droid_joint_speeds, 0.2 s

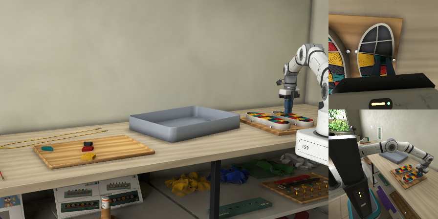R joints 122 69 43 0 67 -34, -331 -634 61, 0 -1 -100, -100 -4 1, 14. Torso joints 507. Base. Camera 1340 1014 492, -47 -86 -19, -88 48 1

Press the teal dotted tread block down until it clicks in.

[-0.04, -0.30, 0.26, -0.02, 0.02, -0.08, 0.54, 0.001, 0.000, 0.000, 0.00]
